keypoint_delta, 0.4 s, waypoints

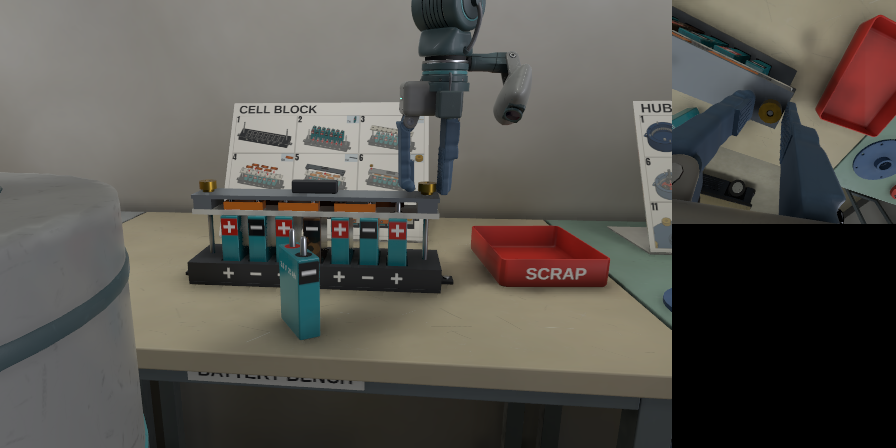R 151 129 737, -1 100 1, 100 1 3, 37. Base. Camera 1079, 0 25 97, 100 1 0

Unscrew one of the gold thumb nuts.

R495500498538500506466500494 B500499500
